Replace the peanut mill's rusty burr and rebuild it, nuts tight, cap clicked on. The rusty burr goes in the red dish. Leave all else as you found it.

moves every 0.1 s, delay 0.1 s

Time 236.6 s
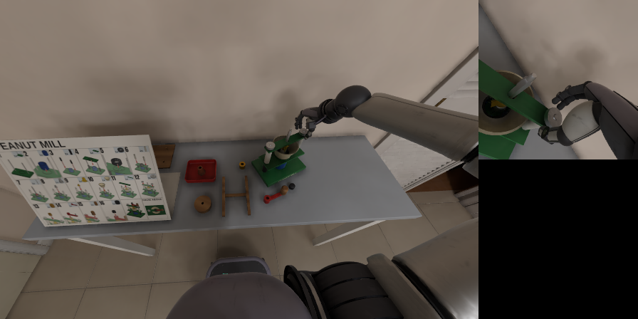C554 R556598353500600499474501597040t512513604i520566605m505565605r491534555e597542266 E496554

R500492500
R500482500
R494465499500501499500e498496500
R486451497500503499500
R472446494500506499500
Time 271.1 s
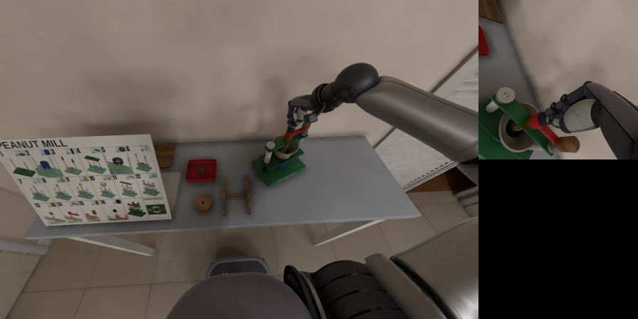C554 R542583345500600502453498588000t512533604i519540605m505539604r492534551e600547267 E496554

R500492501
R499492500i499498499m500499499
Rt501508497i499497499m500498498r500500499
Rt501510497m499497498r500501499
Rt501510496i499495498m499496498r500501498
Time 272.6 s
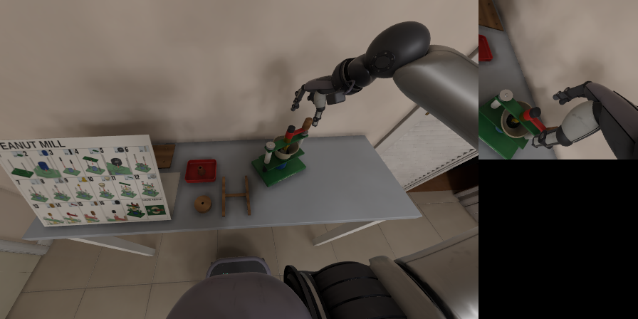C554 R546567336500600501454499589067t513499605i521578607m505580606r492534555e601546262 E496554

R511484472i499502499e510520491
R507491483
hold
hold
hold
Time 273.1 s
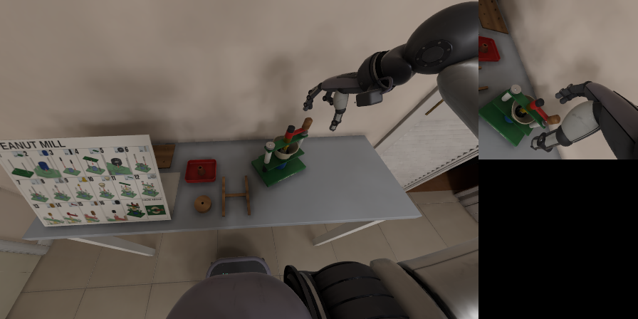C554 R549561328500600501454500589070t513498605i520581605m506580605r492534555e605552258 E496554

hold
hold
hold
hold
hold
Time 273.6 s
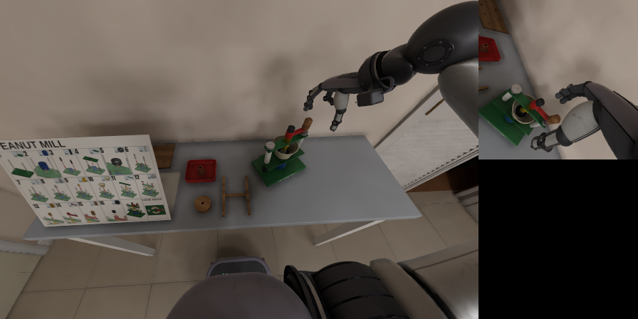C554 R549561328500600500453500589070t513498605i520581605m506580605r492534555e605552258 E496554

hold
hold
hold
hold
hold
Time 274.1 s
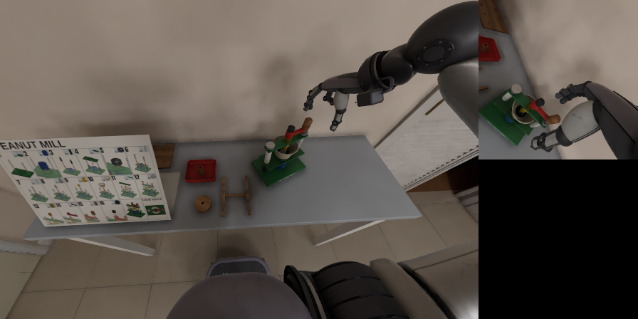C554 R549561328500600500453500589070t513498605i520581605m506580605r492534555e605552258 E496554

done
